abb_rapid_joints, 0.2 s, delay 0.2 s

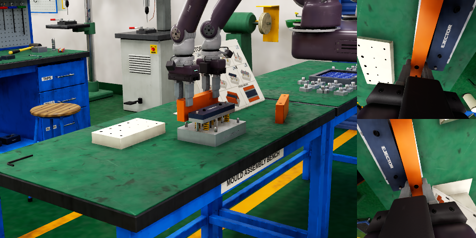R joints -23 58 24 63 0 34 -65, 509 -4 128, 0 0 -100, 100 -5 0, 30. L joints -5 52 30 68 0 29 -87, 517 148 127, 0 0 -100, -100 5 0, 30. Torso joints 903. Base. Camera -441 1491 487, 57 -78 -25, -81 -59 -2
T_ROB_R: MoveAbsJ [-22.6,58.0,24.2,63.2,-0.3,34.4,-64.5], vmax, fine, tool0;
T_ROB_R: g_MoveTo 30.0;
T_ROB_L: MoveAbsJ [-5.4,52.0,30.3,68.0,-0.1,29.5,-87.1], vmax, fine, tool0;
T_ROB_L: g_MoveTo 30.0;
Set_torso [903.4];
Set_base [0.0,0.0,0.0];

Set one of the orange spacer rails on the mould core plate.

T_ROB_R: MoveAbsJ [-22.2,58.4,23.9,62.8,-0.2,34.8,-66.9], vmax, fine, tool0;
T_ROB_R: g_MoveTo 0.2;
T_ROB_L: MoveAbsJ [-5.5,51.2,30.6,68.6,-0.8,29.0,-84.5], vmax, fine, tool0;
T_ROB_L: g_MoveTo 19.5;
Set_torso [904.4];
Set_base [0.1,-0.1,0.0];
